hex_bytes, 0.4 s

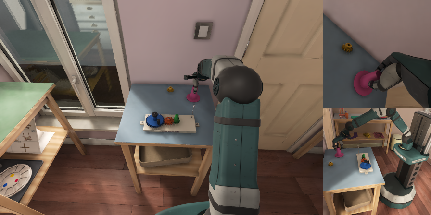R 192 566 733, 0 100 0, 8 0 100, 16, tips 15 25 125, 15 69 126, 6 43 74. Camera 1436, 0 70 71, 100 0 0

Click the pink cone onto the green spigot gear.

800800800800800800FFF83A99474C84E67E73F8027FF7C2
